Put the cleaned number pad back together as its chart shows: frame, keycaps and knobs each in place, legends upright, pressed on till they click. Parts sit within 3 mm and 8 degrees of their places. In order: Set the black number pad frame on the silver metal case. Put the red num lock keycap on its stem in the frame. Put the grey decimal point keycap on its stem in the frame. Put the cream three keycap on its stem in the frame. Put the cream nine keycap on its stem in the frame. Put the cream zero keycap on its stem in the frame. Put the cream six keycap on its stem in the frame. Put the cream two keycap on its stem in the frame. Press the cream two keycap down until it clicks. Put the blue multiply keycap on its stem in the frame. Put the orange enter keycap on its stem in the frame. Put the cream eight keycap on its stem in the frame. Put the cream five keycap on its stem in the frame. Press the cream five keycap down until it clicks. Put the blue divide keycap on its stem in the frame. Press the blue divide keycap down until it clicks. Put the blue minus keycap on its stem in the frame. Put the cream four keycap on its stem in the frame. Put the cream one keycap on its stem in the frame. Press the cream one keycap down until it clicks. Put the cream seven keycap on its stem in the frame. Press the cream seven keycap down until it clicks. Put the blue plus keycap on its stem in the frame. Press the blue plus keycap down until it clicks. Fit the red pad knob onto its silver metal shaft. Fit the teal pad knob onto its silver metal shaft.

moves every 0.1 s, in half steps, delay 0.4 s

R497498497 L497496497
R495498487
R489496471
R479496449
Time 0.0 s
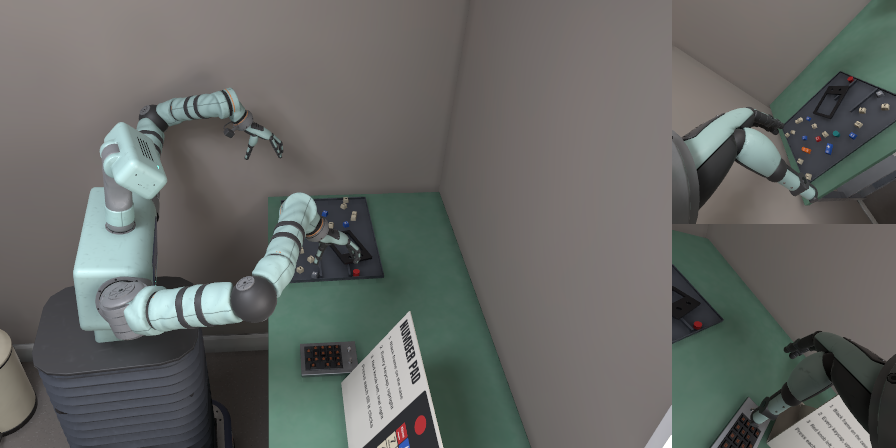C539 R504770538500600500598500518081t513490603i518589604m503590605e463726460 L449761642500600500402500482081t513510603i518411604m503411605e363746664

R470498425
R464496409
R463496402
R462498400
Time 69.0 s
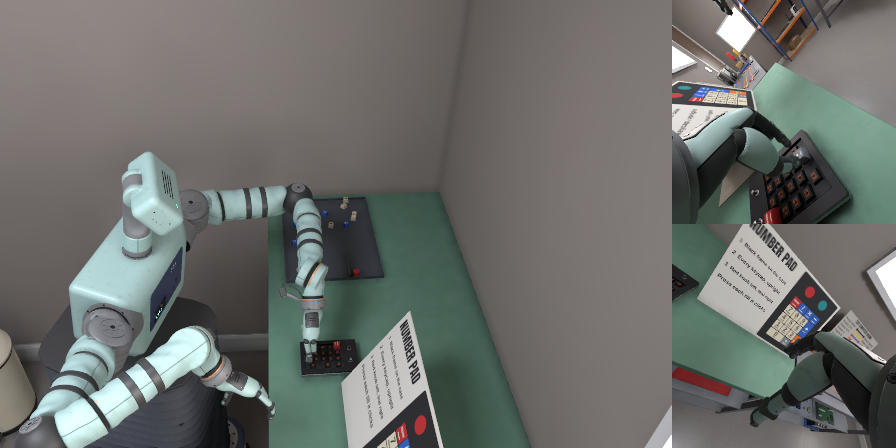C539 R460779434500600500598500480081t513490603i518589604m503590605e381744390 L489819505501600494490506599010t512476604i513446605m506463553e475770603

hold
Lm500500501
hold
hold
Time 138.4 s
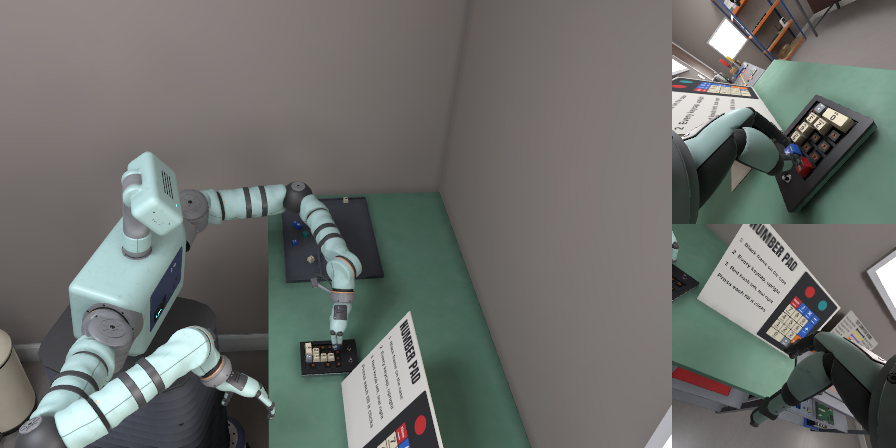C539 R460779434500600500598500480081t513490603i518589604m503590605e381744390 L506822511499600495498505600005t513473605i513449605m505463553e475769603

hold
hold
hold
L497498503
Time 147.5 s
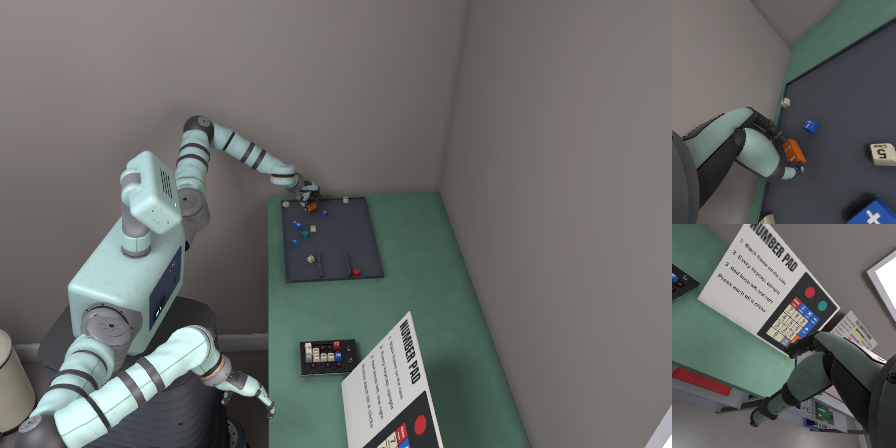C539 R460779435500600500598500480081t513490603i518589604m503590605e381744390 L484825664505600504427506432020t513484604i513440605m505463553e399746651

L520496381498514499500
L518498382500516500500
L516498381499514502500
L514496381497514501500
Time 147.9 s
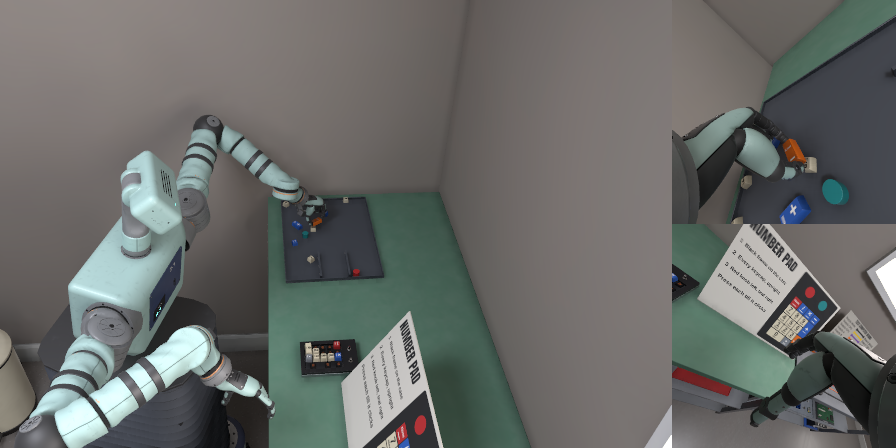C539 R460779435500600500598500480081t513490603i518589604m503590605e381744390 L489825642505600504421507438020t513484604i513440605m505463553e407746650

L512496380498514499500e592500468
L510496380500514500500e600498455
L509496381500514500500e601498443
L506498380498514499500
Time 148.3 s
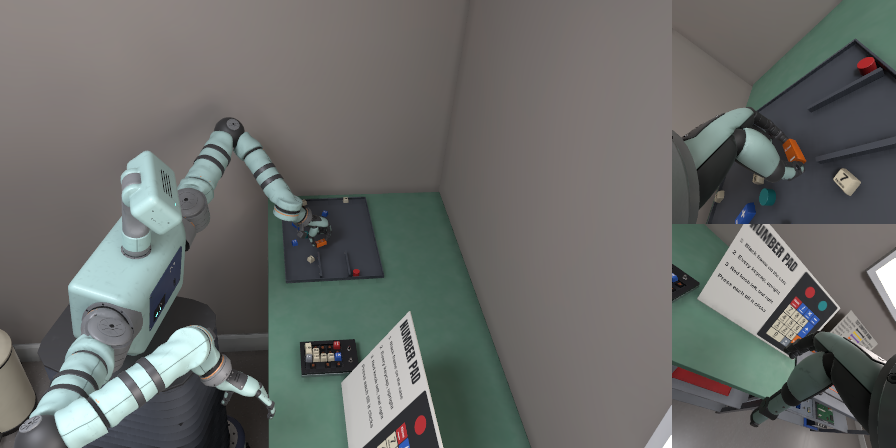C539 R460779435500600500598500480081t513490603i518589604m503590605e381744390 L494825615505600504415506447020t513484604i513440605m505463553e423746648

L504496380498514499500
L501496381500516500500
L499496380500516500500
L497496382497514501500
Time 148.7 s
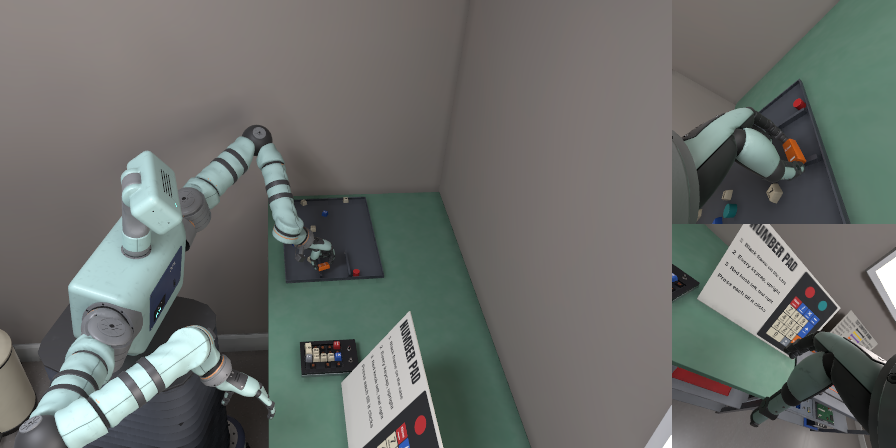C539 R460779435500600500598500480081t513490603i518589604m503590605e381743390 L496824588506600503410506456020t513484604i513440605m505463553e444746639

L497490382497514501500
L495484381498514499500
L490482382498514499500
L490484384498514499500e527492391
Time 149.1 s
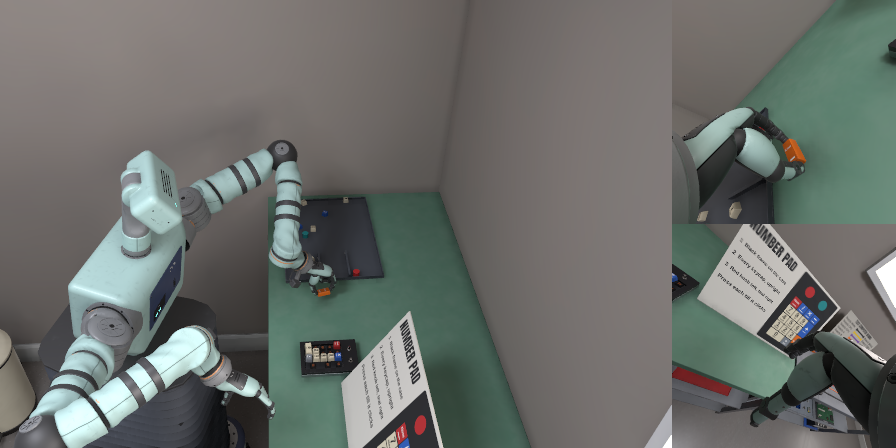C539 R460779435500600500598500480081t513490603i518589604m503590605e381743390 L497824561506600503406506467020t513484604i513440605m505463553e463746620

L488490383498514499500e517484384
L485494385500514500500
L485496393498514499500
L486502410498512499500
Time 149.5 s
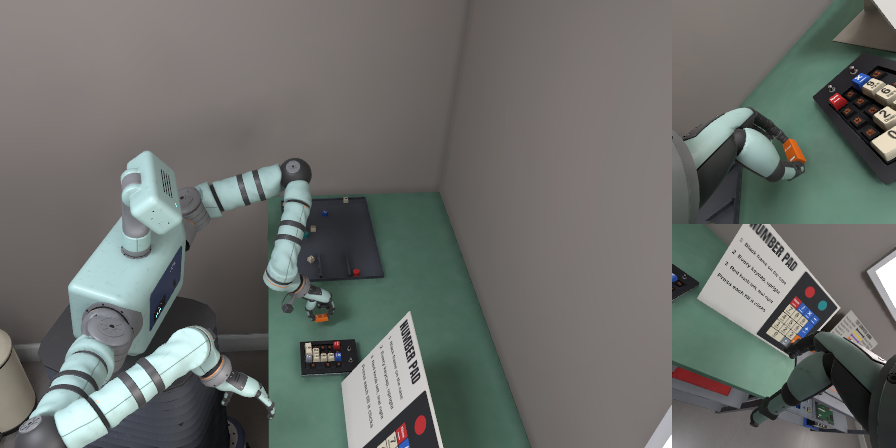C539 R460779434500600500598500480081t513490603i518589604m503590605e381743390 L496822534505600501403506477020t513484604i513440605m505463553e474746598

L490502436498508499500
L493500460498506499500
L496498484
L499496497
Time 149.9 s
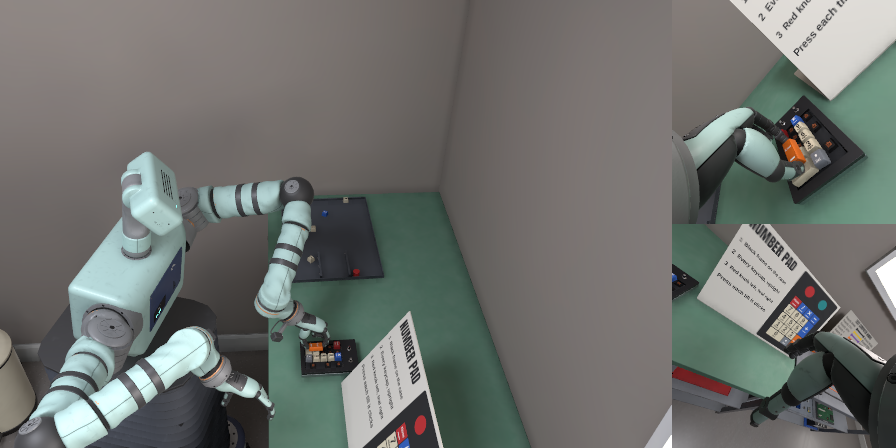C539 R460779434500600500598500480081t513490603i518589604m503590605e381744390 L493822509506600501401506487020t513484604i513440605m505463553e477745573

hold
hold
hold
hold
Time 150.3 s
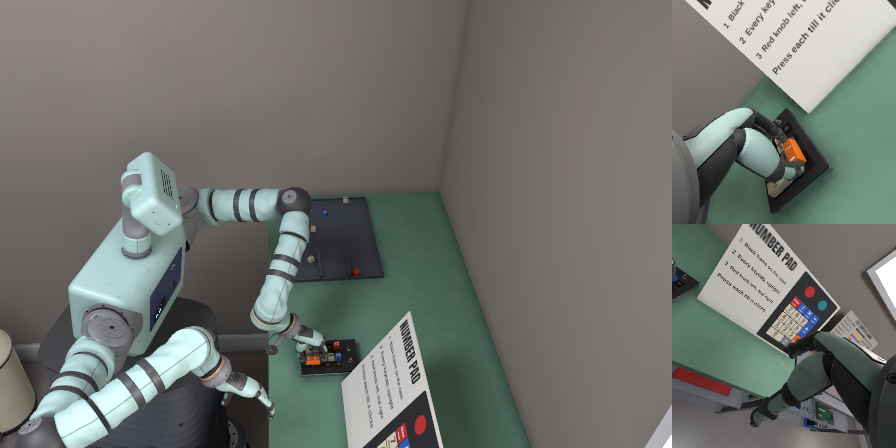C539 R460779434500600500598500480081t513490603i518589604m503590605e381744390 L492822501506600501401506490020t513484604i513440605m505463553e476746564

L498498506
hold
hold
L499498504
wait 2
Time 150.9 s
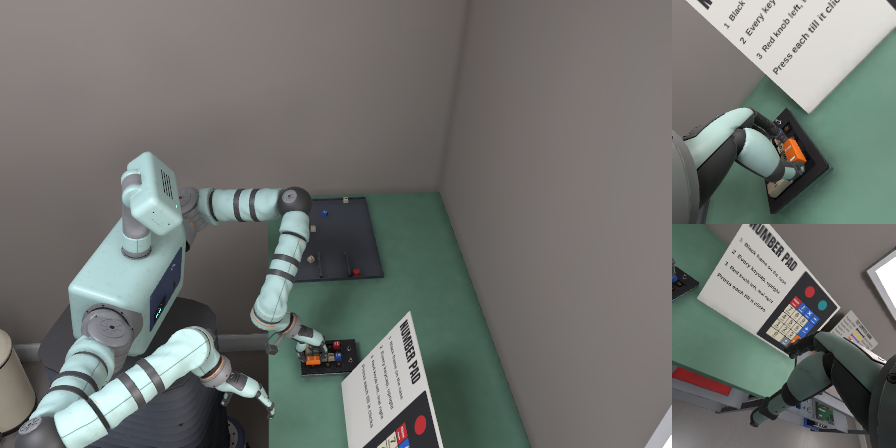C539 R460779434500600500598500480081t513490603i518589604m503590605e381744390 L492822501506600501401506490020t513484604i513440605m505463553e476746565

L499504502t501482496i502517496m500500501
L497512501t503470490i504528489
L497514501t504463485i506535484
L499510502i504535483
L499510502m500500499e499502491
L499512502t507464485i504535483e497498489
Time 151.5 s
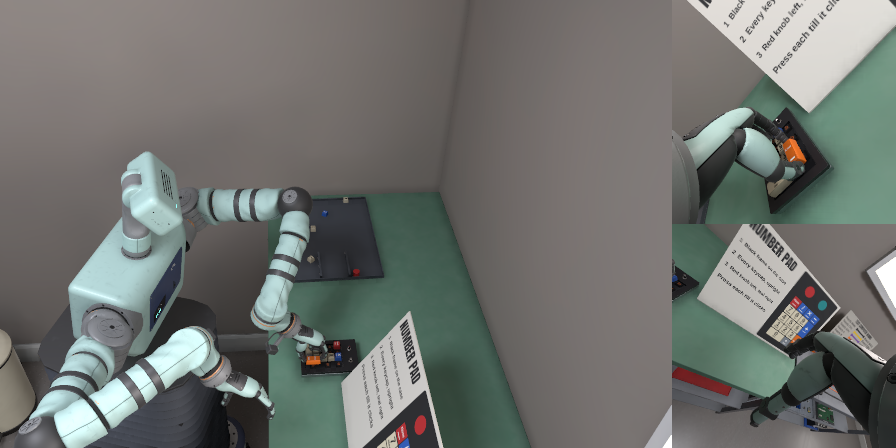C539 R460779434500600500598500480081t513490603i518589604m503590605e381744390 L492823501506600501401506490019t513483604i512440605m505463553e476747565

L499514504e499502491
L499518504e499506489
Le500508492
L499516504t505464485
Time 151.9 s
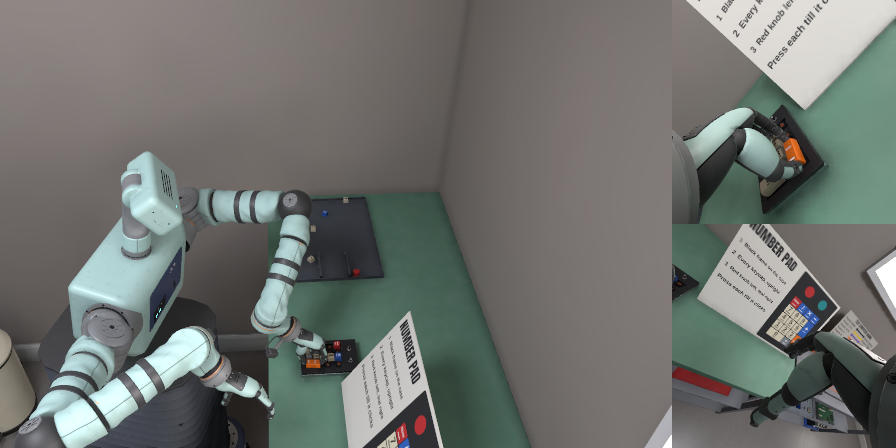C539 R460779434500600500598500480081t513490603i518589604m503590605e381743390 L492826501506600501401506490017t511482604i514441605m505463553e476748564

hold
hold
L499512504t503481495i503520494
L499506504t501500500i501500500
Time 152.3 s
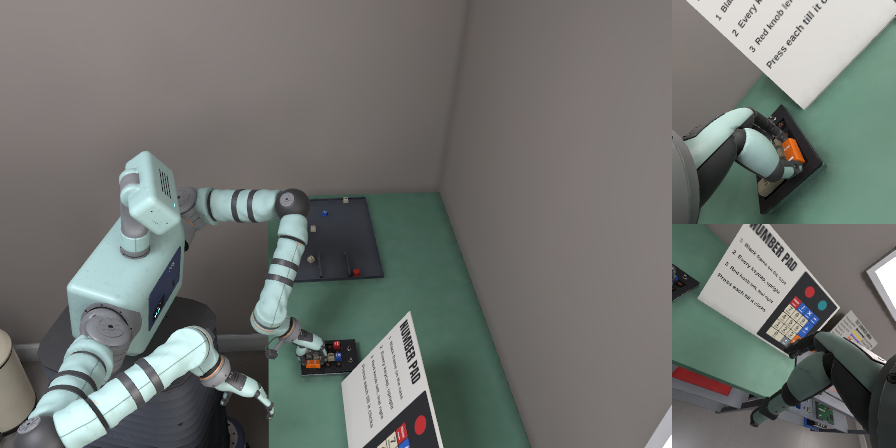C539 R460779434500600500598500480081t513490603i518589604m503590605e381744390 L492826501507600500401507490018t511482604i513441605m505463553e476746562

L499502504t500501500i500499500
L499494504t500501500i499499500
L499482504t500501500i499498500
L498472506t500502500i500498500
L504472522t501504500i500496500m500501504
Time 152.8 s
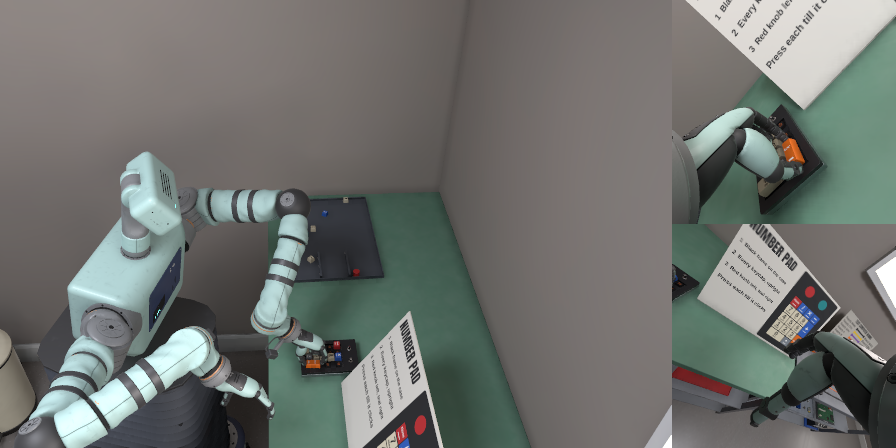C539 R460779434500600500598500480081t513490603i518589604m503590605e381744390 L492826501506600500401506490020t511483604i513440605m505463553e476746562

L510478543502500501500t501503500i500498500m500501506
L521484574504498501500t501501500m500501507
L528490599506498500500t501499500m500500505
L530494612506498500500m500500504
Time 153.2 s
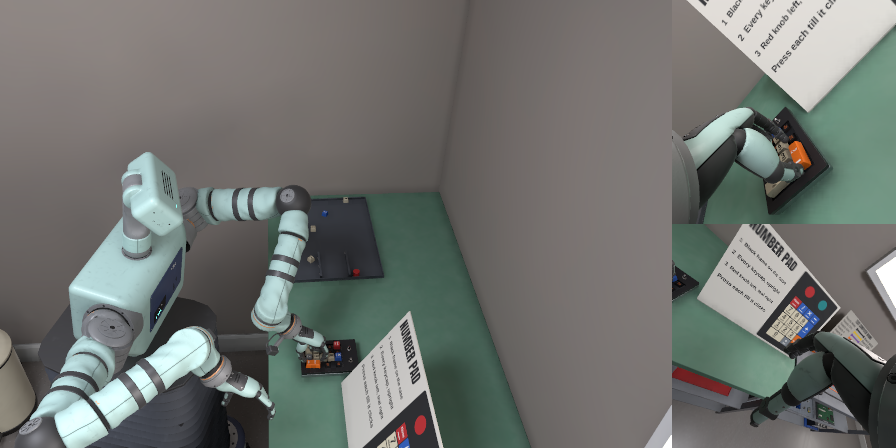C539 R460779434500600500598500480081t513490603i518589604m503590605e381744390 L492822502506600500401506490023t511485604i513437605m505463553e475744563

L531496618506500502500
L527498621508500502500
L526498621508498500500
L526498619508498500500
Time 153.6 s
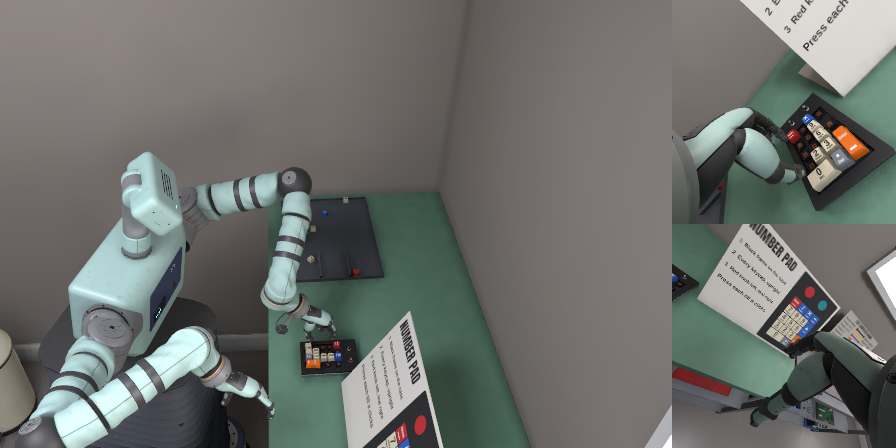C539 R460779434500600500598500480081t513490603i518589604m503590605e381744390 L497820519506600504401506490025t512487604i513436605m505464560e475740577

L524498618508498500500
L522498620508498500500
L519498621508498500500
L519496623508498500500
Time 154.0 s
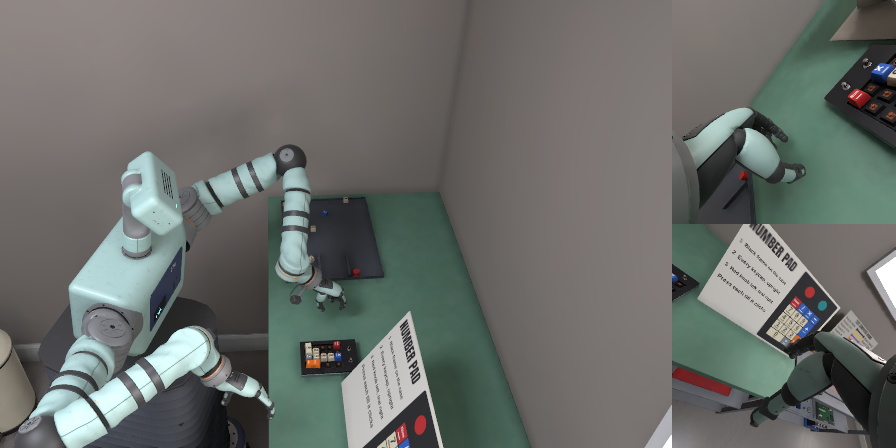C539 R460779434500600500598500480081t513490603i518589604m503590605e381744390 L504820546505600508401506490024t512486604i513436605m505464562e471737600

L517496620508498500500
L513498619506498500500
L512498619506498500500
L511498621508498500500
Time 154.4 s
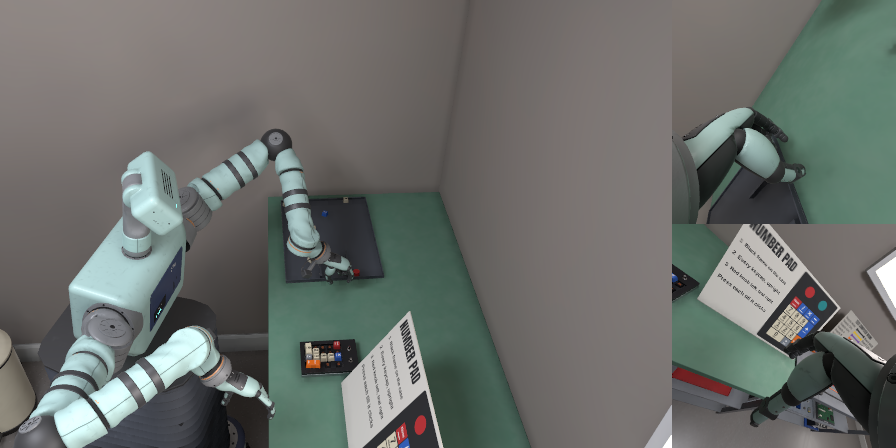C539 R460779435500600500598500480081t513490603i518589604m503590605e381744390 L509820573504599514401506489024t512486604i513436605m505464562e460738621

L511498621508500500500
L508498622508500500500
L507496621508498500500
L503496620506498500500
